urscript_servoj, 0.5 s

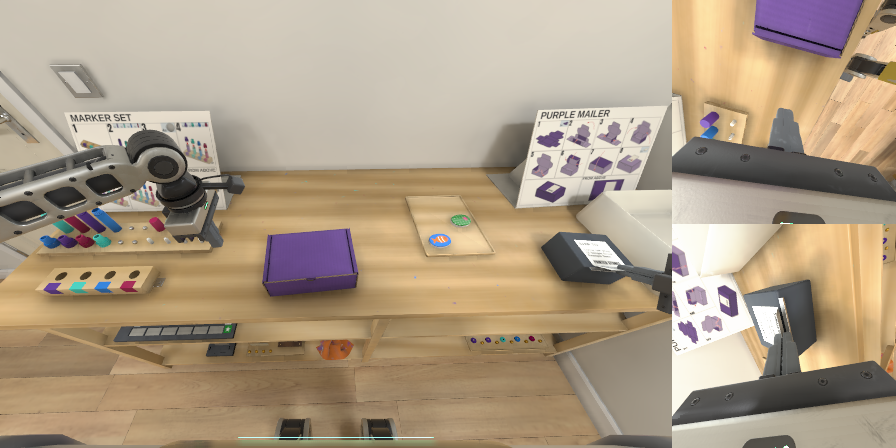R joints 142 119 -146 78 -83 37 -129, 370 -647 899, 73 -7 -68, -68 6 -73, 0. L joints 68 59 -75 111 77 -89 -33, 412 260 952, 2 0 -100, -99 -11 -2, 0. Torso joints 470. Base. Head 0 49. Camera 118 0 1340, 66 0 -75, 0 -100 0
servoj([2.4697, 2.0833, -2.5405, 1.3600, -1.4455, 0.6386, -2.2515]) # right
rq_move(255) # right
servoj([1.1813, 1.0352, -1.3058, 1.9388, 1.3432, -1.5590, -0.5808]) # left
rq_move(255) # left
set_torso([0.470])
set_base([0.000, 0.000, 0.0000])
set_head([0.0007, 0.8475])

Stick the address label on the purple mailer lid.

servoj([2.4215, 2.0332, -2.4852, 1.3876, -1.4545, 0.6608, -2.1799]) # right
set_base([0.000, 0.000, -0.0003])
